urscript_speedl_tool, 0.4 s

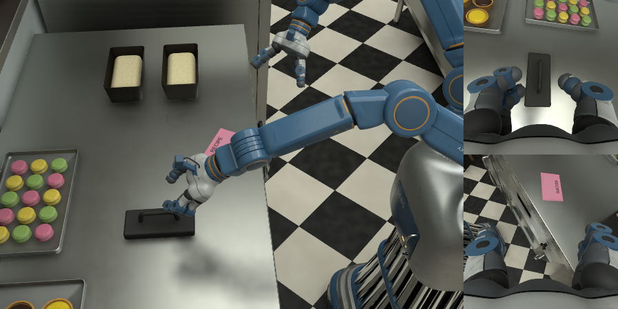R 119 913 1129, -44 64 -63, -86 -12 49, 115, tips 0 -72 116, 15 70 117, -15 70 117. L -141 893 688, -77 64 2, -12 -17 98, 47, tips 0 36 115, 15 -34 117, -15 -34 117. Camera 1039, -1 75 67, 100 2 0

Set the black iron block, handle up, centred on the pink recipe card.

speedl(in_tool([0.000, 0.000, 0.000, 0.00, 0.00, 0.00]), a=5) # right
rq_move(0) # right
set_thumb([0.000, 0.000, 0.000]) # right
set_index([0.000, 0.000, 0.000]) # right
set_middle([0.000, 0.000, 0.000]) # right
speedl(in_tool([-0.016, -0.001, 0.037, 0.02, 0.01, -0.04]), a=5) # left
rq_move(150) # left
set_thumb([0.000, 0.000, 0.000]) # left
set_index([0.000, 0.000, 0.000]) # left
set_middle([0.000, 0.000, 0.000]) # left
